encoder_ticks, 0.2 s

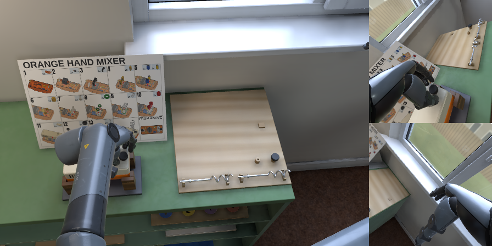R joints 25 90 27 107 -89 104 -157, 421 -331 405, 0 0 -100, 100 0 0, 96, tips 17 -13 122, 29 106 123, 6 107 125, -18 107 121. L joints 104 96 -108 103 134 -49 -46, 558 336 158, 0 -1 -100, -57 82 -1, 35, tips 17 -21 124, 26 -72 125, 6 -73 124, -13 -40 66. Torso joints 602. Camera 104 381 1011, 48 -24 -84, -41 -91 4
2329,3074,2353,3261,1036,3230,266,96,17,-13,122,29,106,123,6,107,125,-18,107,121,3228,3137,817,3224,3571,1496,1528,35,17,-21,124,26,-72,125,6,-73,124,-13,-40,66,602

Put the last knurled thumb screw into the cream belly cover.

2328,3073,2354,3262,1036,3231,265,96,17,-13,122,29,106,124,6,107,125,-18,107,121,3246,3153,825,3260,3549,1497,1578,35,17,-21,124,26,-73,125,6,-73,124,-13,-40,66,602
